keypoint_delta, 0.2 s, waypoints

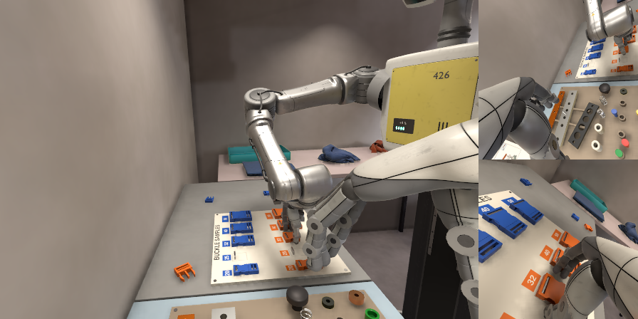R 143 396 677, -1 100 4, -6 -4 100, 52, tips 13 16 134, 26 84 135, 7 84 135, -11 45 63. L 134 159 194, 0 100 0, 74 0 -67, 104, tips 9 10 133, 25 -112 135, 6 -113 135, -11 -113 131. Base. Camera 1224, -1 23 97, 100 4 0

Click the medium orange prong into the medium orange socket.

R500491499500501490498500511t499496500i500506500m500506500r500499506 L500500500 B500500500
